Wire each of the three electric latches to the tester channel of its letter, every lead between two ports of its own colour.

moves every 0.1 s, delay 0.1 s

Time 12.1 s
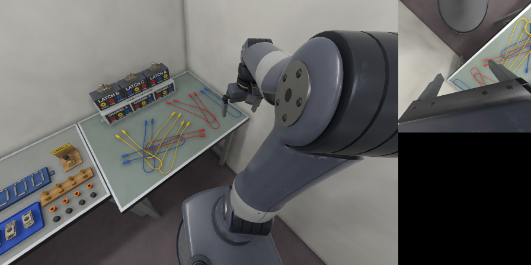C555 R540616354500600499402500480110e533524276

hold
R496499499501499500500
R489498499503499501500
R479496497505498502500
R468494495508496502500
R461492495510495502500
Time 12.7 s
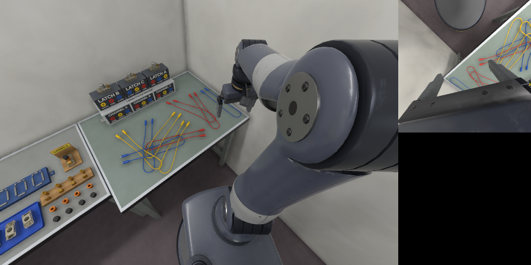C555 R529614352498600509403500476110e532524270

R459492495510495503500
R466494496508496503500
R477496497505497503500
R488497498502498502500
R495498500501499501500
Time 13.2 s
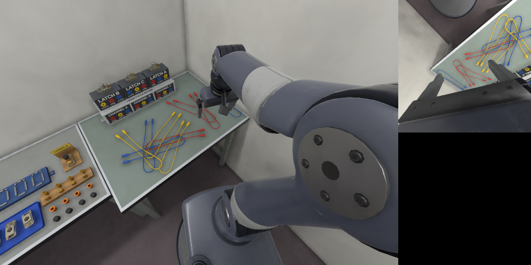C555 R515611351494598520405500470110e534524262

hold
R501500500
hold
hold
B501500501
B506499509
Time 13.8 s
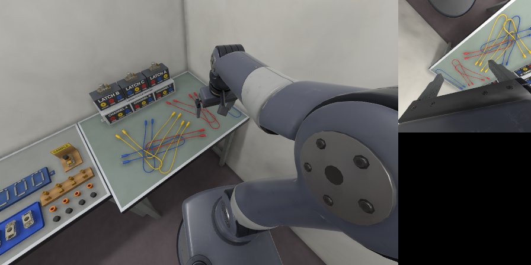C555 R515611351493598520405500470110e534524262

B515498523
B525497537
R500501502 B533496550
B540495561
B544495567
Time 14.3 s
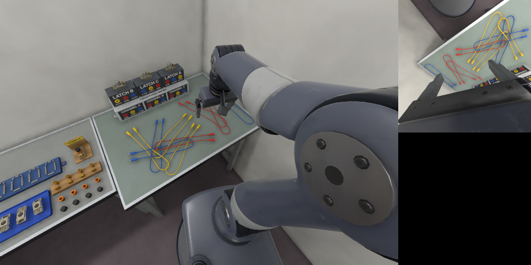C555 R515611351493598520405500470110e534524259

B546495570
B545496569
B543496565
B538496559
B531496548
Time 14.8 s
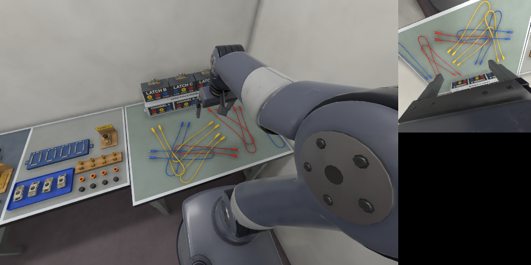C555 R515612351494598520405500470110e534524261

B522497534
B513498520
hold
hold
hold
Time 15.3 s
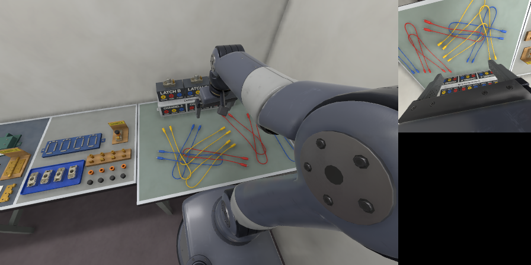C555 R515611351494598520405500470110e534524262

hold
hold
R499507504500502500491
R498516509500504500467
R495528517501507500500
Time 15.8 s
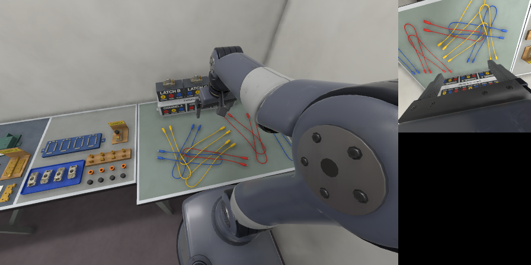C555 R514615353494598520404500473098e533524265

R493538523501510500460
R493544526501512500461
R492546528501513500460
R492547528502513500460
R492547527502513501461
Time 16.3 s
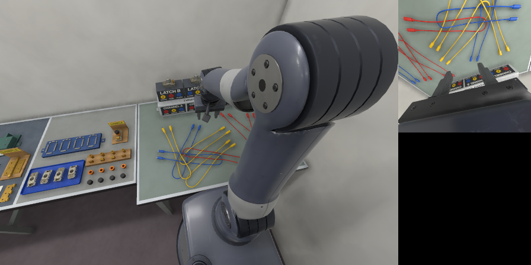C555 R510641368500597523400500497049e526527291

R492547528502513501500
R492546528501513500500
R492546527501513500500
R492547528502513500500
R492544527502512500500
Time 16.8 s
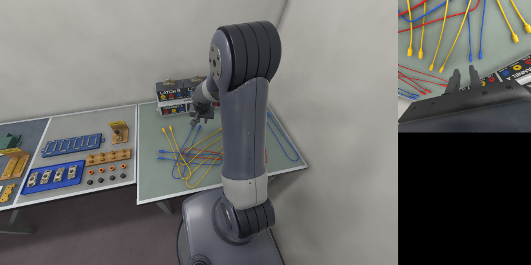C555 R505667384506597524402500522023e517540319

R493541524502511500500
R495530517501508500500
R497519511501505500500
R499508505
R501502501
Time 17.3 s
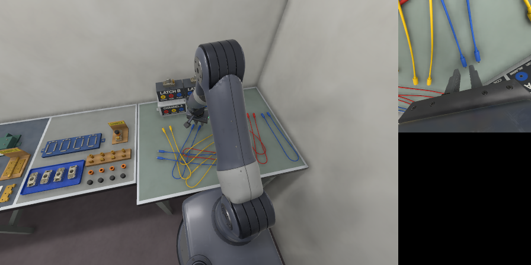C555 R503680391509597524405500532023e512552332

R501499499
hold
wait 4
R501498499
hold
R501499499
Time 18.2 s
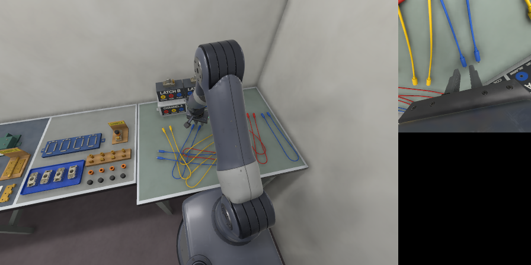C555 R503679390508597525405500532023e512552332

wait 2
R501505500500502500500
R501511500
R501516500500502500500
R501518500500502500500
R501516499
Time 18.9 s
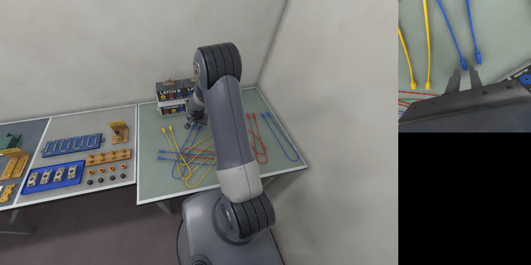C555 R504686391509597524406500535023e511556335

R500511499
R500506499
R500504500
hold
hold
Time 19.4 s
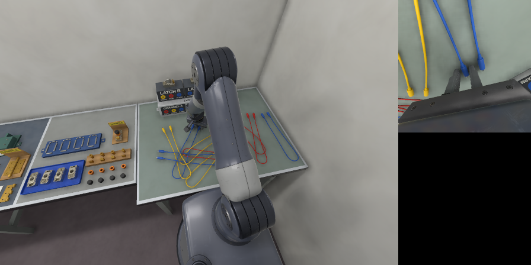C555 R503688391510597524406500535023e510558337

R500503500
R500502500500500501476
R500501500
hold
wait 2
R500501500
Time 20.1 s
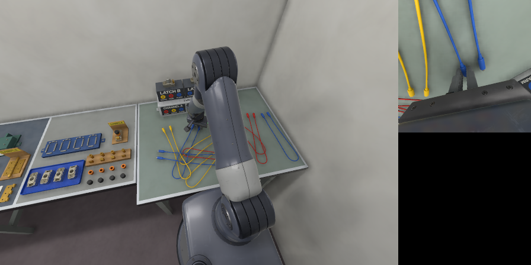C555 R504688391509597524406500535011e510558337

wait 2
R500496500
R500489500500499500500
R504479503500496500500
R508473508500492500500
R515474518500483500500
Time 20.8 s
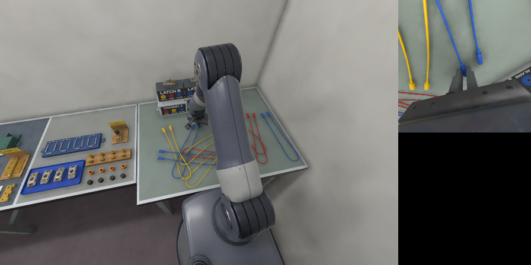C555 R505681393507597525404500529011e513553333

R522481526500476500500
R525491530500472500500
R522500531500473500500
R515506531500480500500
R507507527501488500500
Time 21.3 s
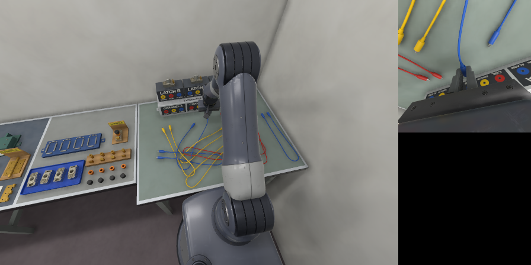C555 R516678410495597524401499483011e524557339

R501506518
R499504511
R499502505
R500500501500499500500
hold
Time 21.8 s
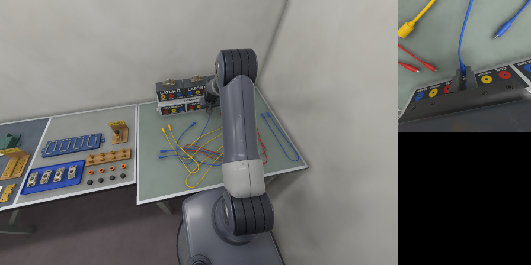C555 R516680415495597525402500480011e524561342

hold
hold
R500498502
R499498507500500499500
R498498510
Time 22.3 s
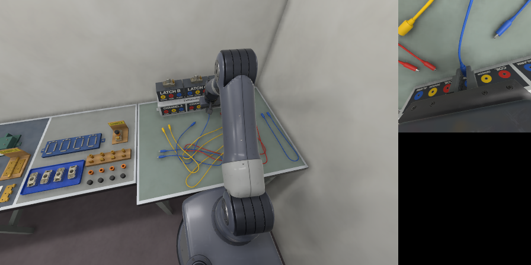C555 R516679417495597525402500480011e524562343

R497498513
R497499512
R498499510
R499499509
R498499510
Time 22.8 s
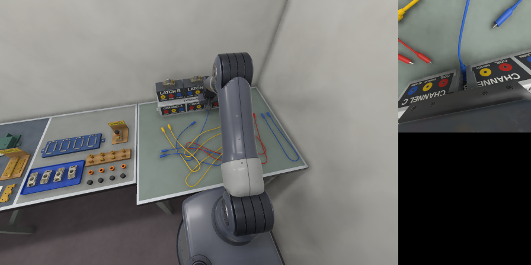C555 R515679422496597524402500480011e523566345

R498499510
R498499510
hold
hold
R499499503
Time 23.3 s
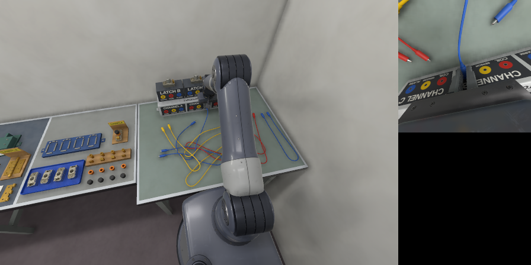C555 R514679424496597523402500480011e523567347

R500499500502499501513
R500499499
R501500499500500500500
hold
R501499498
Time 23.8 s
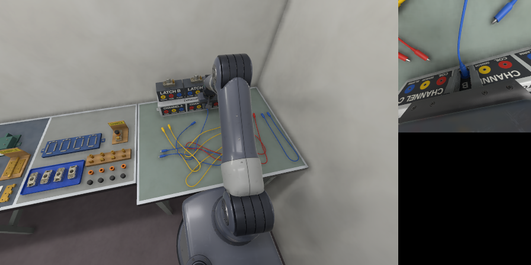C555 R514679423495597524402500480024e523566346

R501494493
R499489487
R490486479501499500500
R479487473500497500500
R464493472500496500500
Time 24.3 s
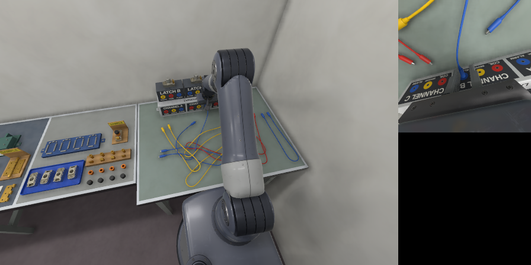C555 R510674415495597524403500478024e521559340

R453500473500495500500
R448503474500494500500
R447504474500494500500
R447506474500495501500
R448506474500495501500
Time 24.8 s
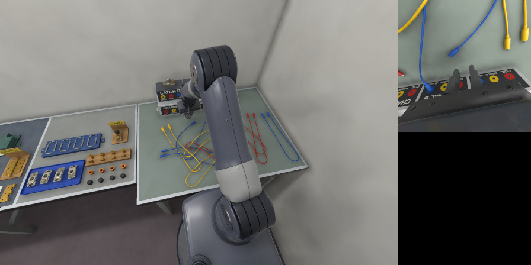C555 R482676401492597524405501468024e506556334

R450506475500494500500
R454505477500495500500
R466504483500496501500
R478502488
R490500494500499500500
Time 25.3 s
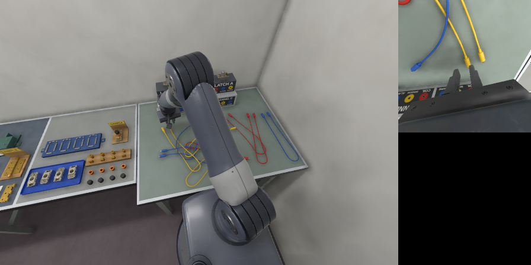C555 R460679391490597524408501460024e495558330

hold
hold
hold
hold
R501504502
R501510504499499501500
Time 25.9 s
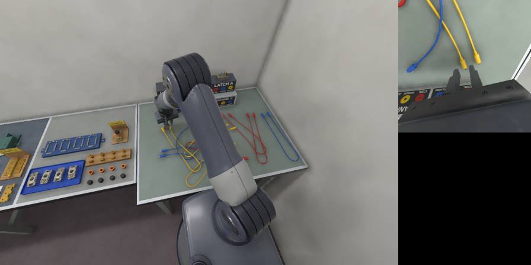C555 R459680392490597523408501460024e494559330

R501515504
R501516503
R500515501
R500512500
R501507499
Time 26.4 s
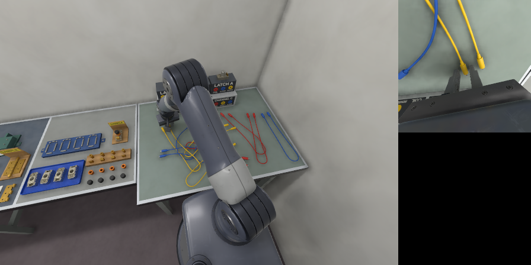C555 R459688393490597522409500459024e492565334

R501502499
R501501500501500500476
hold
hold
hold
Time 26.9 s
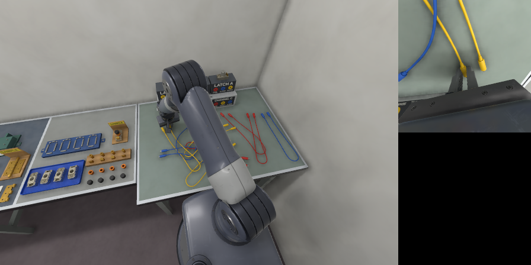C555 R459689393490597523409500459011e492565334

hold
hold
R501495499
R501488499
R504477501500502501500
R509472504500506501500
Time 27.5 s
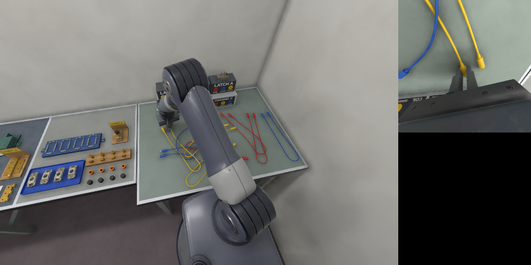C555 R460684393490597523408500461011e494562332

R517476510499510500500
R521485515499513500500
R516497519500511500500
R509505521501508499500
R504507517
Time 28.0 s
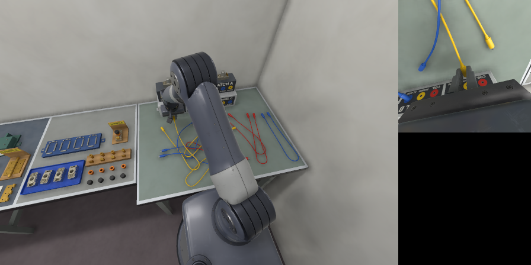C555 R467678402495597524402500479011e498561334

R500504511
R499501505
hold
hold
hold
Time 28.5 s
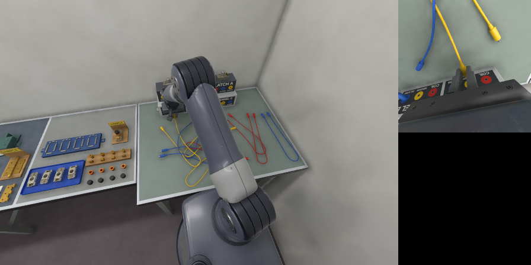C555 R467680405495597525402500479011e497564336

R501499499
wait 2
R500499503500500501500
R499498507
R499498511
R498498513
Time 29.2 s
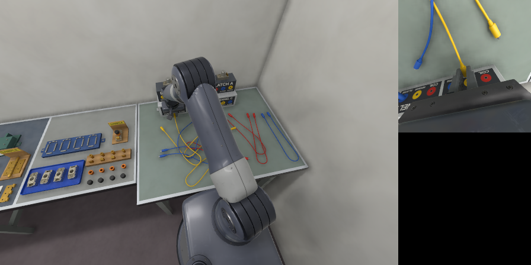C555 R467679408494597524402500479011e497565337

R498498512
R499499510
R499499509
R499499510
R498499511
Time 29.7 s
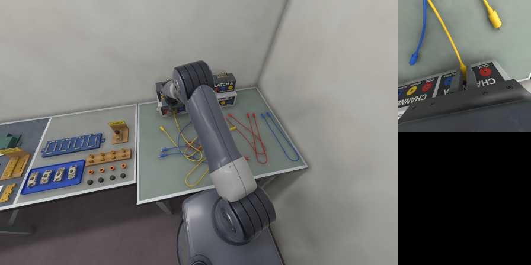C555 R466679413495597523402500479011e497569340

R498499511
hold
R499499509
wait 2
R500499504
R501499501503500501513
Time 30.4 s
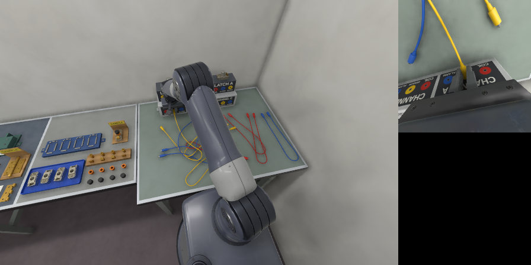C555 R466679414495597523402500479011e497569340

R501499500
hold
hold
R501498497
R502494492
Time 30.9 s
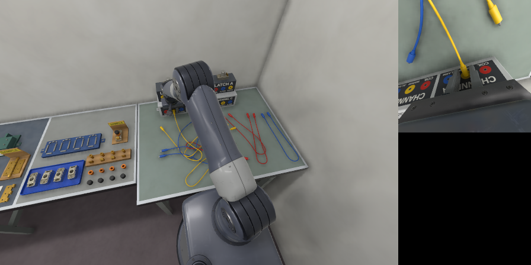C555 R466679413494597525402500479024e497568339

R502489485500498500500
R501486473500490500500
R499487461500480500500
R495493453500470500500
R492500449500463500500
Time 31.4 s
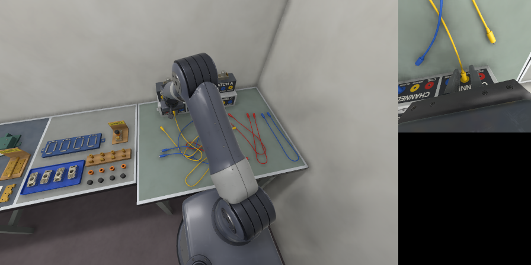C555 R464674396487597522412500452024e499556331

R491504448499460500500
R491504447499459500500
R491505446500458500500
R492506446500458500500
R492506448500460500500
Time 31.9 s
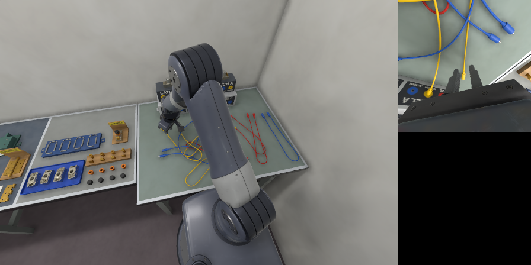C555 R460676371476597509463500407024e498550323

R493505452499463501500
R496504464499472501500
R498503477500481500500
R499501489500491500500
hold
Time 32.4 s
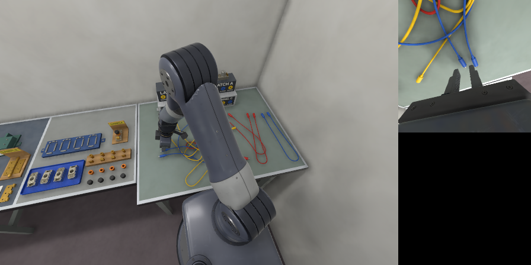C555 R456679351475597495515499401024e495548319

hold
R501499500500500500500
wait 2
R501503503500496500500
R501507506501491500500
R501513505501492500500
